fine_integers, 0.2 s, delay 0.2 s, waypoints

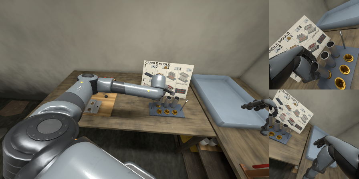R 515 -329 298, 0 -1 -100, 99 15 -1, 96, tips 17 -13 122, 29 106 123, 6 107 125, -18 107 121. L 609 62 146, 0 -1 -100, -99 12 0, 31, tips 17 -22 123, 26 -70 125, 6 -69 125, -14 -43 56. Base. Head 27 45. Camera 123 37 647, 63 32 -70, 46 -89 0
51467,-32869,29777,20475,23777,-177,9600,1694,-1275,12193,2906,10600,12348,560,10705,12459,-1798,10689,12105,60869,6170,14646,20756,-23511,83,3130,1702,-2160,12337,2560,-6983,12473,560,-6897,12458,-1357,-4296,5632,0,0,0,4726,7787

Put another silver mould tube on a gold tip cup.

51432,-32854,29802,20476,23778,-175,9600,1682,-1267,12195,2905,10593,12350,560,10697,12462,-1797,10676,12109,60886,6194,14036,20719,-23552,46,1684,1916,-3973,11929,2467,-6103,12257,560,-6017,12149,-1338,-4305,5634,-2,8,-11,4721,7787
